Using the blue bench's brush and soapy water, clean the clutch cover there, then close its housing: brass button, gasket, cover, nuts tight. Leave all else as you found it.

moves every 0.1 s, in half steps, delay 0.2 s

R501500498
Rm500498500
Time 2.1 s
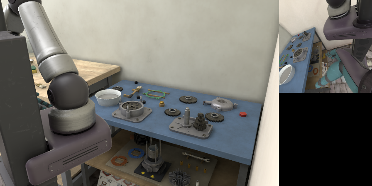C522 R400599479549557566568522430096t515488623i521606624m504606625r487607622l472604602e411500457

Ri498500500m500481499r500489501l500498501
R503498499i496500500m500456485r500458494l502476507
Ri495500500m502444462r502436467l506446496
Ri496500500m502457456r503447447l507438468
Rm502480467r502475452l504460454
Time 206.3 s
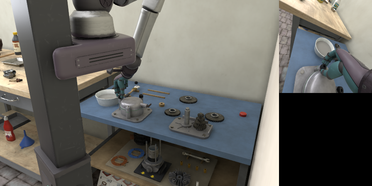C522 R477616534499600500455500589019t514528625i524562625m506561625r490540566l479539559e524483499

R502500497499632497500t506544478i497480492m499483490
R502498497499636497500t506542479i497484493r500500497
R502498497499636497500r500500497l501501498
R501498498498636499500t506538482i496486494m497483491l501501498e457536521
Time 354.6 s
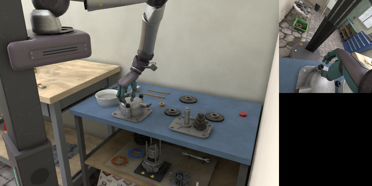C522 R488613510499600500418499442027t515526624i524568626m506568625r490540566l478539560e518494473

R498522499
R498520499
R498514499
R498508499
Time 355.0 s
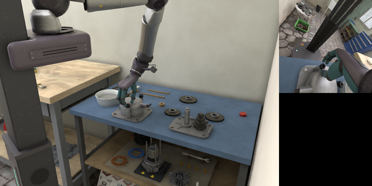C522 R489616510499600500419499441027t515526624i524568626m506568625r490540566l478539560e518496475

hold
hold
R499508497500500500500t500505500i500494500m500494500
Rt500510500m500489500
Ri500493500m500493500
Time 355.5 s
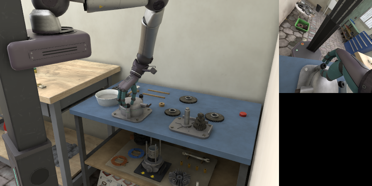C522 R489617510500600500419500441027t515526624i524568626m506568625r490540566l478539560e518497475

R499508497t500503500i500493499m500494499
Rt499504500m500496499
R502504497500502500500t501513496i498491497m500492497r500500499l501500499
R502504497501512498500t500503500i499496500m500497500r500500501l501500500
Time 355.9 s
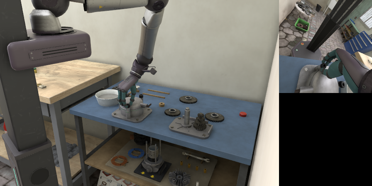C522 R488618510500600500419500441014t516533624i525562626m506561626r490540566l478539560e518498475

R502504497501522498500t501512496i498492498m500493498r500500499l501500499
R501506496500524500500t500502500i499498500m501497500r500500501l500500501
R501506496500520500500t501513496i497493497m501493497r500500499l500500499
R501508496500516500500t500502501i499498500m501498500r500500501l500500501
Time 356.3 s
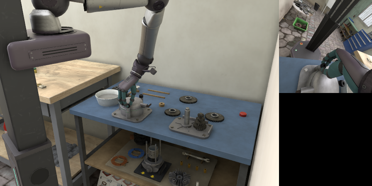C522 R488618510500600500416500446011t515534624i525560626m505560626r490540566l479539559e518498473

R501508498501514498500t501510497i498493498m500494497r500500499l500500499
R499510497t502518494i497490497m500490496r500500497l501500497
R502508497501506498500t502522492i497488496m500488495l501500497
R502508497t502518494i497491497m500490497r500500497
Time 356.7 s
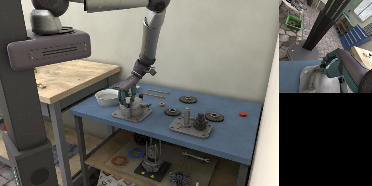C522 R488617509499600500411500455010t515535625i525559626m506560626r490540566l478539559e519498470

Rt501515494m501493497r500500497l501501498
Rt502511496i496491497m501497499l501501498
Rt503506498i496491497m501501500r500500497l501501498
R501512488t503502500i497491498m501504502r499500499l500500499
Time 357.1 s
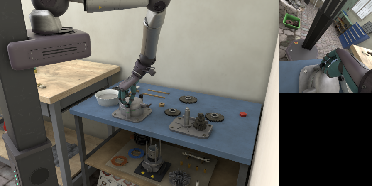C522 R488617510500600501409500458004t513538624i526560626m505553623r491540563l479539557e519498470

R500518493t501494502i498496498m501509502r499500502l500499501
R501518496t500486503i499503499m501515503r499500505l500499504
Rt499485503i499505499m501515503r500500505l500499505
R501516496m500510502r500500504
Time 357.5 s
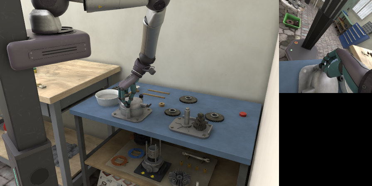C522 R488616511500600501410500457001t516542622i525562627m506553623r490540560l478540555e519497470

R499508497500498500500t500495500
R498506496499492502500
R498506496499482502500
R498506496499474502500
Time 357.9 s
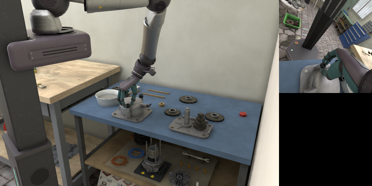C522 R489617510500600501410501457023t515530624i524567626m506567626r490540566l478539560e519498470

R498506496499466502500
R498506496499468502500e491502535
R498506496
hold
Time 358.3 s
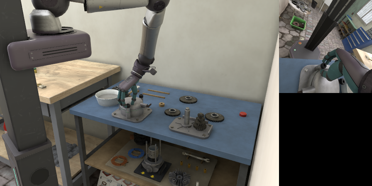C522 R489618510500600501416501446026t516527624i524567626m506567626r490540566l478539560e518498473

hold
hold
R496508495t499509501i500494500m500494500
R496510495
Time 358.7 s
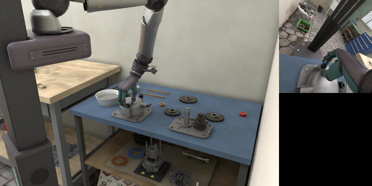C522 R489617509500600500421500439026t516527624i524567626m506567626r490540566l478539560e518497476

Rt499503501i500494500
R498508496t499501499i500498499m500498499
R498508496498510499500t501516494i498491497m500491496r500501498l501500499
R499506497500522500500t500503500i499496500m501496500r500501500l501500500
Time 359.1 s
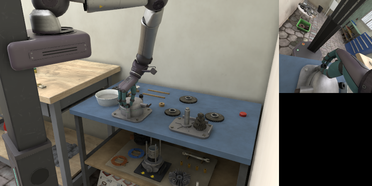C522 R488618509500600500421500439015t515532625i524562626m506563626r490540566l478539560e518497476

R499504497500536500500t501512497i498493499m500494498r500501499l501500499
R501504496500542500500t503525490i498489496m500489495r500500497l501500498
R499506497500536500500t501501500i499499500m500499500r500500501l501500500
R498506499500528500500t501511497i499495499m500494498r500500499l500501499
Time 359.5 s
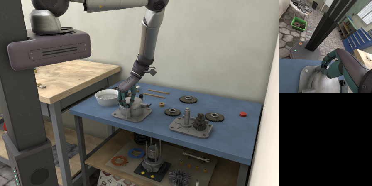C522 R489618509500600500413500450010t514535624i524558625m506561625r490541565l479539559e518497473

Rt501519493i498493498m500489496r500501498l500501498
Rt501523491i498490496m500486494r500500497l501500497
R495506504502502501500t500518493i498494497m500488495r500500497l501501498
Rt497497501i500506501m501498499r500499503l500500503
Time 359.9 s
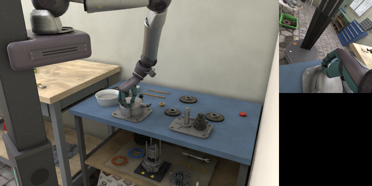C522 R489618508500600499407500463003t518539623i523553624m505562625r490541563l478540557e519498468

Rt496499501i499500500m501496499r500500502l500500502
Rt495501500i498493498m501495499r500501498l500500499
R503504509t494503499m500494498r500500497
R503498507t494502499i498491497r500500497l501501498
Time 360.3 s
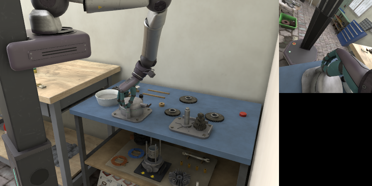C522 R488618507500600499407499464000t523546621i524560626m506560625r490540564l478539558e519498468

R503492507t493498500i499494498m500497499r500500497l501501498
R504486508t492496501i499496498m500498500l501501498
R502484508t492494502i499497499m500499500
R502482508r499501499l500500498
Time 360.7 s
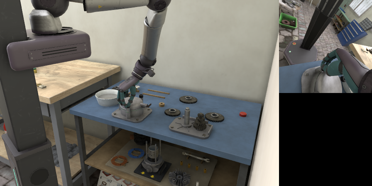C522 R488617508500600500407500464000t524547621i524558626m506559624r491541560l479541555e519497468

R501490506t494499501i499495499m500496499
Rt497502500r499501498l500500498
Rt498493502i501503501m501498501r500498507l501498506
Ri501503501r500498505l500499503
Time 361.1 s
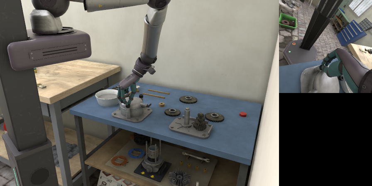C522 R489615509500600500407500464000t516542623i523555625m506558624r490541558l478541553e519495467

Rr500499503l500499503
Rm500501500r500500502l500500502
hold
hold
Rr500501502l501500502
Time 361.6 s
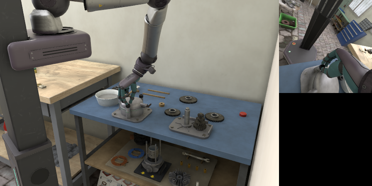C522 R489614509500600500407500464007t514536624i524558626m507558626r490540563l478539557e520495467

R498498499t501492500i500508500m500507500
R498494499t501489500i500511500m500510500
R498492499
Rt500495500m500505500
hold
